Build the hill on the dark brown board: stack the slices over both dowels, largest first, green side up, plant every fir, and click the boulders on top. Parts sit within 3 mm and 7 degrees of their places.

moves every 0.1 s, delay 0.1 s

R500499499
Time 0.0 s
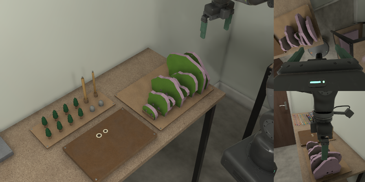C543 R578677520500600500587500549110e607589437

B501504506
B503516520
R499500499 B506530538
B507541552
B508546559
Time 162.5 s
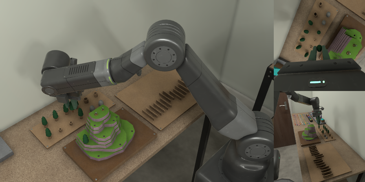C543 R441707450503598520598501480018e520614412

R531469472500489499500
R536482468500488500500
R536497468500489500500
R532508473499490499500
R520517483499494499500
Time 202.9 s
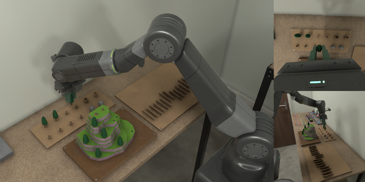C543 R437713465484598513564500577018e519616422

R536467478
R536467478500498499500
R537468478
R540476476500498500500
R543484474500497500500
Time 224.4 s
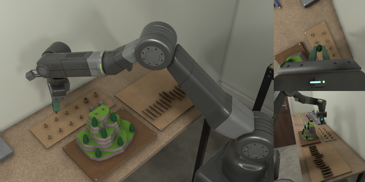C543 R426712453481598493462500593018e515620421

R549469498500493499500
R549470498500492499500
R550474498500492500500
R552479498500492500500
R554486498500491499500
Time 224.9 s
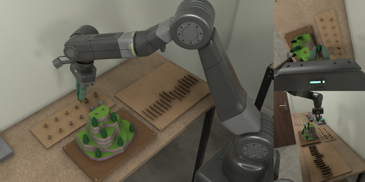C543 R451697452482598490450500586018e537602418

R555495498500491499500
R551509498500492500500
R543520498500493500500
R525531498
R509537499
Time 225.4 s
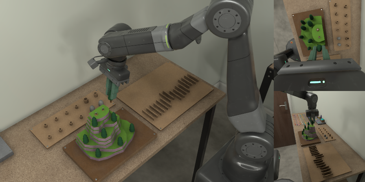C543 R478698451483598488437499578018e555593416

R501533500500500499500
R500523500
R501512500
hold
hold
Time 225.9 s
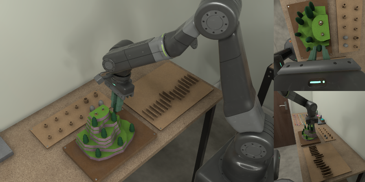C543 R480713450485598487437500577018e549596418

hold
R502502500501500498500
R502504500501500497500
R501505499501500498500
R501505499
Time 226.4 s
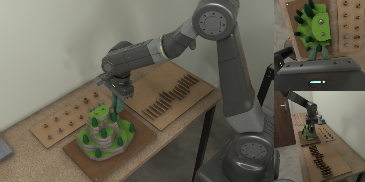C543 R480714451487598488437501577018e548596418

R502505499
R501505500
R501506500
R501508500
R501509500
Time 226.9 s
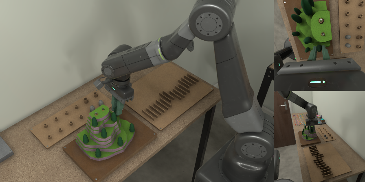C543 R480717450487599489437501577018e546597419

R500508499
R501505499
hold
R501499500
R501497500
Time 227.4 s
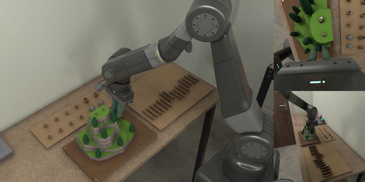C543 R480720450487599489437501577018e544598419

hold
hold
hold
R501499500500500500509
hold
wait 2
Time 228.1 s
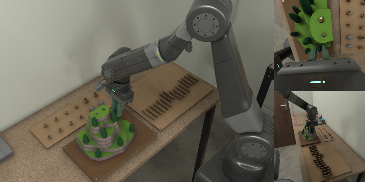C543 R480720450488599489437501577018e544598419

hold
hold
hold
hold
hold
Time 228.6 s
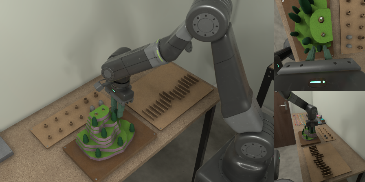C543 R480720450488599489437501577027e544598419

hold
R501484500
R499470502500499500507
R488470511500494501500
R476482522500490501500
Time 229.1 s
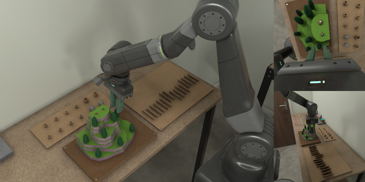C543 R480712451488599489435501576027e548597418

R468498531499487500500
R465510533499485501500
R466522531499485501500
R469529528499487501500
R473531526500489502500
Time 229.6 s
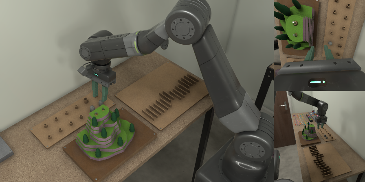C543 R462715467490598484418501558034e534607428

R477529522500490502500
R485526514500493501500
R493522508500497501500
R498511503
hold
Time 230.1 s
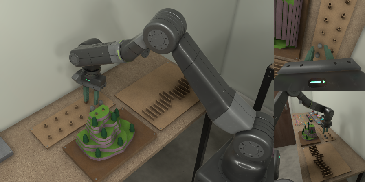C543 R453730476491598482412500547034e520621438

R501499499
hold
hold
hold
R502510501
R502521502500499500500
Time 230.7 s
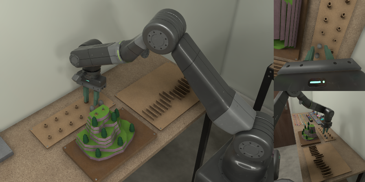C543 R453730476490598482412500547034e520621438

R501524502
R501519500
R502510499501500500500
hold
R501499500
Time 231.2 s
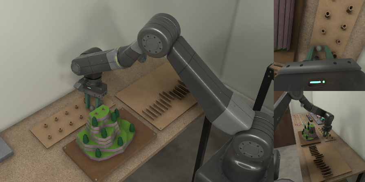C543 R453740476491598482411500546034e516626440

R501499500500500500466
hold
hold
R501499500
hold
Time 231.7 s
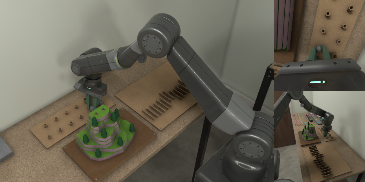C543 R453740476491598483411500546021e516626440

hold
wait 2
R502485497
R503470493
R505460486
R507459480
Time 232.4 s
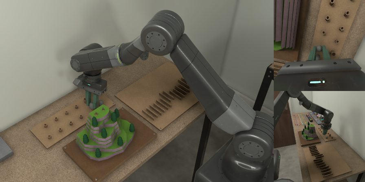C543 R453732474491598483411500546021e519622438

R508457476
R508457475
R508457475
R508459474
R511465469
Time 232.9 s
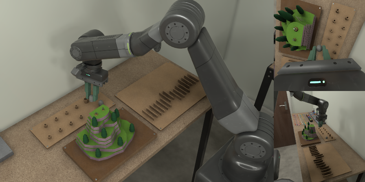C543 R457709461491598483411500546021e530609427

R512472463
R512479461
R511486465
R509497474499500500500
R506505484
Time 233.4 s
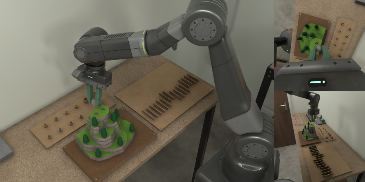C543 R462698443491598483411500546021e542599416

R503506493
hold
hold
hold
R502504500
R502508500
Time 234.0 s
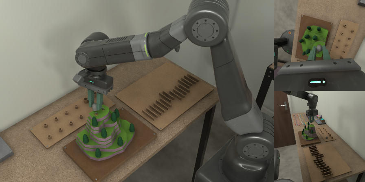C543 R463700440491598482411500546021e542599415

R501509500
R501508500
R501507500
R501506500
R501505500
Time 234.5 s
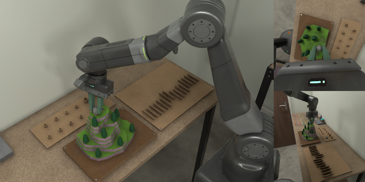C543 R463705440491598482411500546021e541600415

R502505500
hold
hold
hold
R501500499500500500510
R501500499500500500509
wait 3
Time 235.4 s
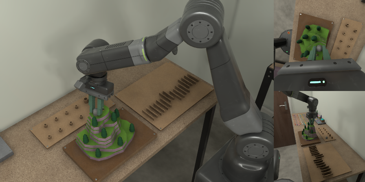C543 R463706440491598482411500546021e540600416

R502500500
R502496500503500499500
R501490500508500497500
R501485500511500495500
R502485500512501494500
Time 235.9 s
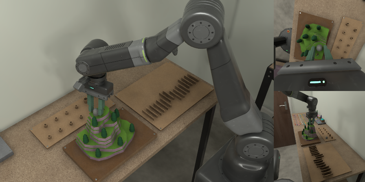C543 R463705440493599487411500546030e540600414

R501488500509501495500
R501494500504500498500
R501498501
hold
R502499500500500500471
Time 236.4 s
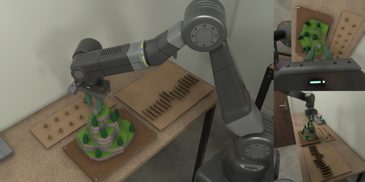C543 R463700440500600500412500547030e540599411

hold
hold
hold
hold
hold
hold
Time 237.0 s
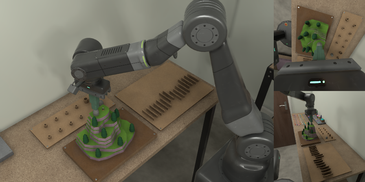C543 R463700440500600500412500547000e540599411

hold
R501500500
R501503500
R501504499
R501503499
R502501500
hold
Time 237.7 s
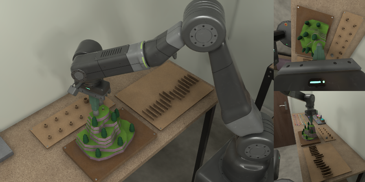C543 R463702440500600500412500547000e540600411

hold
R501501500
hold
R501502500
R501504500
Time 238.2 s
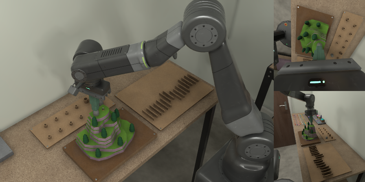C543 R463702440500600500412500547000e540600411

R501505500
hold
hold
R501506500
hold
hold
R501508500
hold
R502508500
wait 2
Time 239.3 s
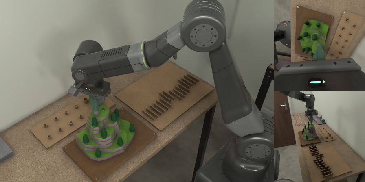C543 R463702440499600500412499547000e540600411

R501508500500500499500
R501507500
R501504500
R501502500
R501501500
hold
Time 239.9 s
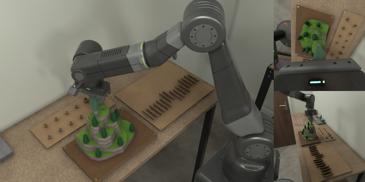C543 R463702440500600500412500547000e540600411

hold
R501494512498500501534
R500489526497500502500
R499497540496500503500
R499510547495500503500
R499522549494500503500
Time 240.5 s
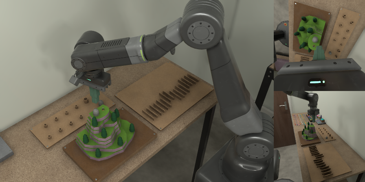C543 R463700450498600496411500546002e539601416

R499528546494500503500
R499533542495500503500
R499536539496500502500
R500536535497500502500
R500534531497500502500
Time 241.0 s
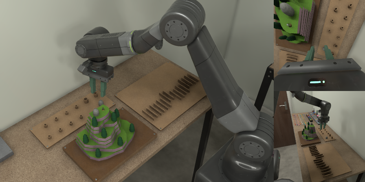C543 R462716474493599486411500546034e529611433

R500529521498500502500
R500523511
R501512504
hold
hold
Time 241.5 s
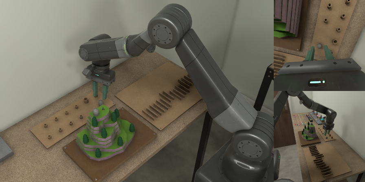C543 R461730484491598483411500546034e524620442

hold
hold
hold
R500500499
hold
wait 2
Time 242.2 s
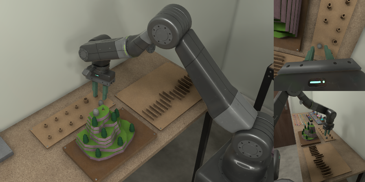C543 R461730484491598483411500546034e524620442

R502511501499500500500
R502522501
R501524501
R501518500500501501500
R501510500
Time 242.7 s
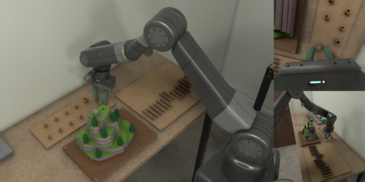C543 R461738484491598482411501546034e521623444

R501503500500500500500
hold
R501499499500500500466
hold
hold
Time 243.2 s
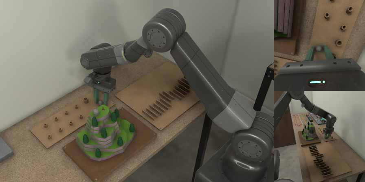C543 R461740484491598482412500547034e520625445

R501499500
hold
hold
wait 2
R502485496
R503471491
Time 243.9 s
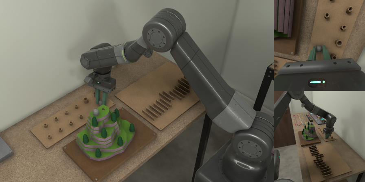C543 R461740484491598482412500547021e520625445

R505462483
R506461476
R506460472
R507460471
R507460471
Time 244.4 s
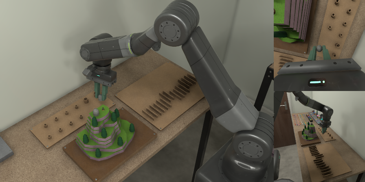C543 R463722474490598482412500547021e529612435

R507460470
R508464467
R508469464
R508476463
R508483466
